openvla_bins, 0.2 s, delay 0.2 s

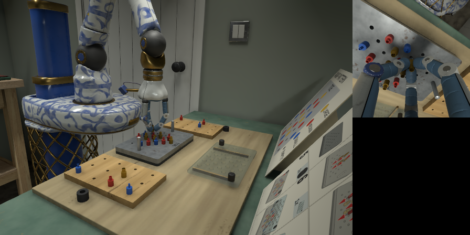R -76 29 725, -4 96 29, 49 -23 84, 7, tips 0 -11 146, 10 6 146, -10 6 146. Base. Camera 301, 3 -96 -28

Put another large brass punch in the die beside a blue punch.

128 130 128 128 128 128 0 128 128 128 128 128 128 128 128 128 128 128 128
